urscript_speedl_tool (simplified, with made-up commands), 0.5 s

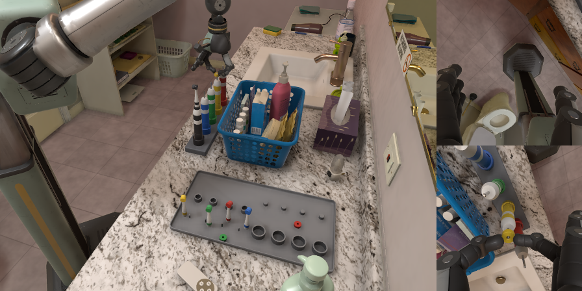R -6 489 966, -2 100 1, -78 -2 63, 11, tips 0 -16 129, 23 89 140, 0 13 130, -23 93 137. L -348 325 1085, 0 100 0, 42 0 -91, 126, tips 0 76 145, 23 -74 147, 0 -74 147, -23 -74 147. Base. Camera 670, 0 64 77, 100 0 0

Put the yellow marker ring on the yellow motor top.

right: speedl(in_tool([-0.001, -0.001, 0.031, 0.00, 0.00, 0.00]), a=5)
right: rq_move(231)
right: set_thumb([0.000, -0.007, 0.003])
right: set_index([0.000, -0.007, 0.008])
right: set_middle([0.000, 0.010, 0.004])
right: set_ring([0.000, 0.000, 0.000])
left: speedl(in_tool([0.000, 0.000, 0.000, 0.00, 0.00, 0.00]), a=5)
left: rq_move(0)
left: set_thumb([0.000, 0.000, 0.000])
left: set_index([0.000, 0.000, 0.000])
left: set_middle([0.000, 0.000, 0.000])
left: set_ring([0.000, 0.000, 0.000])
set_base([0.000, 0.000, 0.000])
